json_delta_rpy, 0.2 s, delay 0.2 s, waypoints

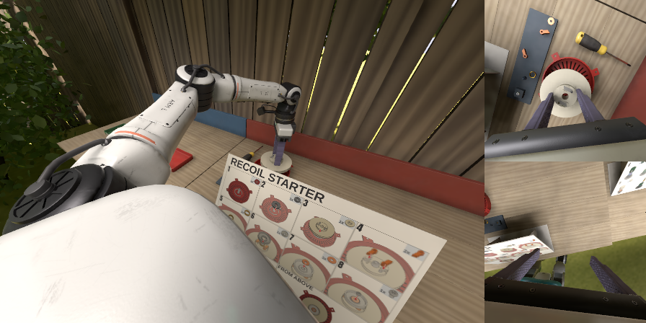R 418 -138 363, 0 0 -100, 0 -100 0, 128. L 554 421 99, -2 1 -100, 63 78 -1, 57. Base. Head 54 39. Camera 120 70 518, 45 63 -63, 81 -59 0

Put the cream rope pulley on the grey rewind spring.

{"right": {"position": {"x": 0.0, "y": -0.2, "z": 0.1}}, "left": {"position": {"x": -5.3, "y": 14.9, "z": -6.3}, "rotation": {"roll": 0.3, "pitch": 0.0, "yaw": 4.5}, "grip": 0.39}, "base": {"forward": 0.2, "left": 0.0, "turn_left": 0.0}}
